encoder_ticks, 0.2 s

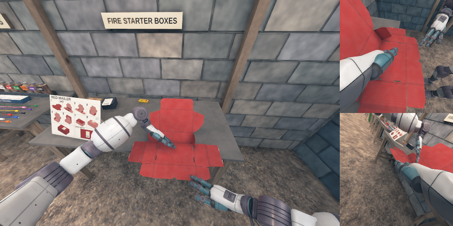R joints 30 75 -55 136 31 -26 17, 384 -176 776, 10 14 -99, 57 80 17, 35, tips 73 128 92, 38 177 119, 6 190 126. L joints 61 37 -44 95 84 -93 -12, 591 135 837, -58 6 -81, -35 88 32, 35, tips 72 -128 92, 38 -178 120, 6 -189 126. Torso joints 480. Base. Camera 202 8 1454, 78 7 -62, 10 -100 0
2395,2902,1421,3596,2396,1753,2243,35,73,128,92,38,177,119,6,190,126,2747,2466,1552,3123,2999,989,1911,35,72,-128,92,38,-178,120,6,-189,126,480,0,0,2048

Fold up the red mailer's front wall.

2393,2901,1420,3593,2397,1761,2244,35,72,128,92,38,177,119,6,190,126,2741,2461,1542,3097,2994,989,1884,35,73,-127,92,38,-178,120,6,-189,126,480,0,0,2048
